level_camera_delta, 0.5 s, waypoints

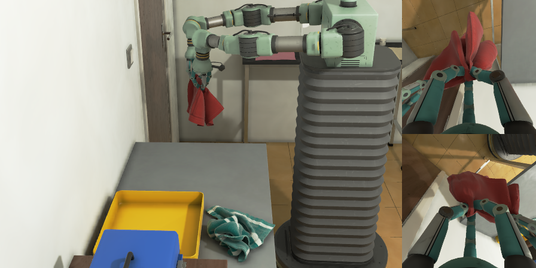R -45 863 2327, 4 98 -18, 21 -18 -96, 5, tips 0 -2 146, 11 10 146, -10 11 145. L -17 863 2200, -4 98 18, 20 19 -96, 5, tips 0 7 145, 9 -8 145, -10 -7 145. Base. Camera 1891, -1 45 89, 100 2 0

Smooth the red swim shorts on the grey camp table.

R500500500500500500529t500529477i468478472m531477472 L500499500500500500524t500474481i470520472m531519472 B521583500
